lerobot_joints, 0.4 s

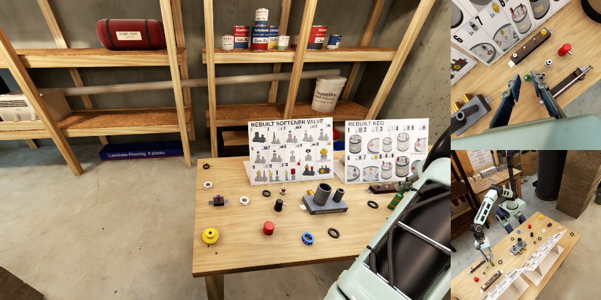R joints 58 44 -8 68 29 50 127, 431 -593 126, 41 -19 -89, -41 -91 0, 29. Torso joints 221. Base. Camera 9 128 616, 83 -7 -56, -8 -100 0
{"j1.pos": 57.5, "j2.pos": 43.9, "j3.pos": -8.2, "j4.pos": 67.8, "j5.pos": 28.8, "j6.pos": 50.3, "j7.pos": 126.7, "grip.pos": 21, "t1.pos": 220.8, "forward.pos": 0.0, "left.pos": 0.0, "turn_left.pos": 0.0}

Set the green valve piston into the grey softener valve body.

{"j1.pos": 57.6, "j2.pos": 44.2, "j3.pos": -8.0, "j4.pos": 68.8, "j5.pos": 29.2, "j6.pos": 48.9, "j7.pos": 126.0, "grip.pos": 21, "t1.pos": 220.8, "forward.pos": -0.2, "left.pos": 0.1, "turn_left.pos": 0.0}
